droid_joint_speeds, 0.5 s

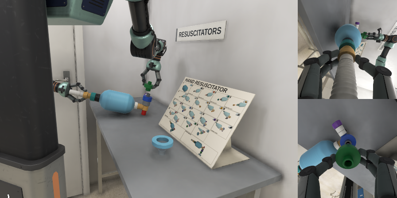R joints 40 -8 58 5 -102 101, 597 -126 198, -8 17 -98, -10 -98 -17, 48, tips 0 -33 145, 12 32 146, -12 33 146. L joints 6 24 53 106 -84 70, 449 231 127, 26 -94 -21, 17 -17 97, 31, tips 0 24 144, 12 -25 146, -12 -24 145. Torso joints 937. Base. Camera -443 -467 396, 92 30 -25, 32 -95 4

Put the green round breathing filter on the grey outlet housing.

[0.11, 0.02, -0.25, 0.01, 0.16, -0.01, 0.74, 0.000, 0.000, 0.000, 0.000, 0.000, 0.000, 0.000, 0.000, 0.000, 0.00, 0.00, 0.01, 0.00, 0.00, 0.00, 0.87, 0.000, 0.000, 0.000, 0.000, 0.000, 0.000, 0.000, 0.000, 0.000, 0.000, 0.000, 0.000, 0.000]
